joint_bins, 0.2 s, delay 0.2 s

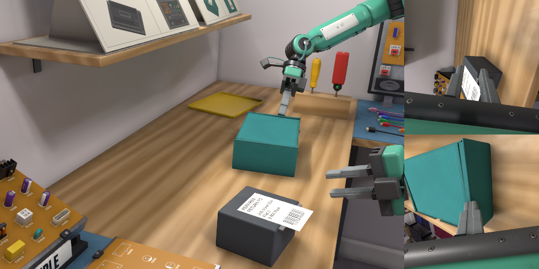R joints 66 69 -93 103 -71 43 -163, 531 -309 90, 14 58 -81, 4 -82 -58, 0. L joints 61 57 -125 136 -43 -72 19, 418 180 115, 88 -31 -36, -34 11 -93, 26. Torso joints 666. Base. Camera 525 917 468, 18 -92 -36, -98 -21 5

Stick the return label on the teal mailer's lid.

128 128 128 127 128 128 128 0 129 142 131 114 115 150 147 60 128 128 128 128
